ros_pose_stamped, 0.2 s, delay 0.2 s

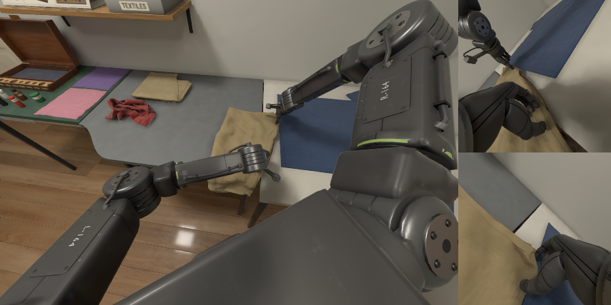R 531 -494 21, 0 0 -100, 80 -60 0, 29, tips 13 11 105, 13 68 105, 5 37 63, -8 34 56, -18 33 50. L 336 -274 17, 0 -1 -100, -56 83 0, 26, tips 13 -21 104, 18 -59 105, 4 -59 105, -11 -54 102, -23 -56 92. Base. Head -26 54. Camera 119 -35 535, 52 -25 -82, -44 -90 0
right_pose: {position: {x: 0.5306, y: -0.4941, z: 0.0215}, orientation: {x: -0.894, y: -0.447, z: 0.000, w: 0.001}}
right_gripper: {position: 0.0286}
right_thumb: {thumb_x: 0.0128, thumb_y: 0.0111, thumb_z: 0.1046}
right_index: {index_x: 0.0129, index_y: 0.0676, index_z: 0.1055}
right_middle: {middle_x: 0.0053, middle_y: 0.0368, middle_z: 0.0627}
right_ring: {ring_x: -0.0083, ring_y: 0.0336, ring_z: 0.0555}
right_little: {little_x: -0.0182, little_y: 0.0330, little_z: 0.0502}
left_pose: {position: {x: 0.3360, y: -0.2743, z: 0.0170}, orientation: {x: 0.294, y: -0.956, z: 0.003, w: 0.001}}
left_gripper: {position: 0.0256}
left_thumb: {thumb_x: 0.0128, thumb_y: -0.0207, thumb_z: 0.1037}
left_index: {index_x: 0.0176, index_y: -0.0587, index_z: 0.1047}
left_middle: {middle_x: 0.0036, middle_y: -0.0590, middle_z: 0.1048}
left_ring: {ring_x: -0.0108, ring_y: -0.0535, ring_z: 0.1020}
left_little: {little_x: -0.0232, little_y: -0.0558, little_z: 0.0917}
base: {forward: 0.0000, left: 0.0000, turn_left: 0.000}
head: {pan: -0.451, tilt: 0.950}

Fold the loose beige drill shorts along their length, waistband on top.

right_pose: {position: {x: 0.5325, y: -0.4916, z: 0.0730}, orientation: {x: -0.862, y: -0.507, z: 0.003, w: -0.001}}
right_gripper: {position: 0.0284}
right_thumb: {thumb_x: 0.0128, thumb_y: 0.0112, thumb_z: 0.1046}
right_index: {index_x: 0.0131, index_y: 0.0683, index_z: 0.1056}
right_middle: {middle_x: 0.0053, middle_y: 0.0369, middle_z: 0.0628}
right_ring: {ring_x: -0.0084, ring_y: 0.0335, ring_z: 0.0547}
right_little: {little_x: -0.0180, little_y: 0.0333, little_z: 0.0494}
left_pose: {position: {x: 0.3389, y: -0.2708, z: 0.0675}, orientation: {x: 0.290, y: -0.957, z: -0.001, w: -0.002}}
left_gripper: {position: 0.0334}
left_thumb: {thumb_x: 0.0128, thumb_y: -0.0156, thumb_z: 0.1048}
left_index: {index_x: 0.0176, index_y: -0.0628, index_z: 0.1058}
left_middle: {middle_x: 0.0036, middle_y: -0.0627, middle_z: 0.1058}
left_ring: {ring_x: -0.0108, ring_y: -0.0625, ring_z: 0.1019}
left_little: {little_x: -0.0232, little_y: -0.0648, little_z: 0.0917}
